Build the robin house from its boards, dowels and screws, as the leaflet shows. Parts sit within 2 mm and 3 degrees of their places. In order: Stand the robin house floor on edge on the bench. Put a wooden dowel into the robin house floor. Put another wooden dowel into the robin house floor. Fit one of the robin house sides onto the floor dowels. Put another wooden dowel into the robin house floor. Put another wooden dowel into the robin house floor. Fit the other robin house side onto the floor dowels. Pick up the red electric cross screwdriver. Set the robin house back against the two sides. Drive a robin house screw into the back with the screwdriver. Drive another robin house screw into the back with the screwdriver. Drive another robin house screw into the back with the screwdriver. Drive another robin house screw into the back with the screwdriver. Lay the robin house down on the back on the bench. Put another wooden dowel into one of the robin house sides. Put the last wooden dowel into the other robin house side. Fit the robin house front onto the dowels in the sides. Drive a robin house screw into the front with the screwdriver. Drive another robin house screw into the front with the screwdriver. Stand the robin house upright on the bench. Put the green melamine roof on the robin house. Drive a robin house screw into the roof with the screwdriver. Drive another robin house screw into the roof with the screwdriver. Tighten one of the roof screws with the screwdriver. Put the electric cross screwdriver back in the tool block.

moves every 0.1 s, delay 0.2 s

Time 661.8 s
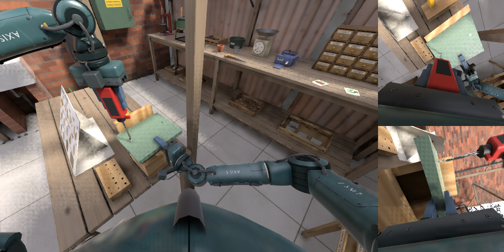C544 R463604337426500567500400500018e576585293 L441562337500600501600500501042e385521286 E500544

L500502499
L500505499
L500506500
L500506500
L500504501
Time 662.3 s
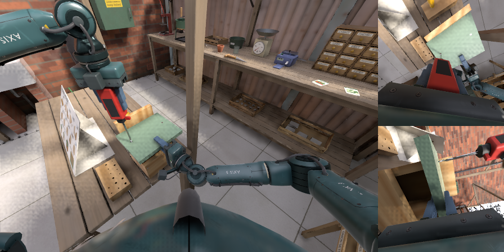C544 R463604337426500567500400500018e576585293 L441563336500600500600500501042e385521287 E500544

L500502501
hold
L501500500
hold
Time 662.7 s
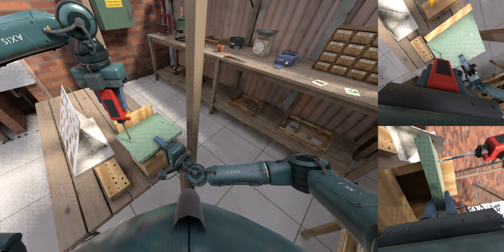C544 R463604337426500567500400500018e576585293 L441563337500600500600500502042e385521287 E500544

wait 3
L500500500
L500501500
hold
hold
L501501499
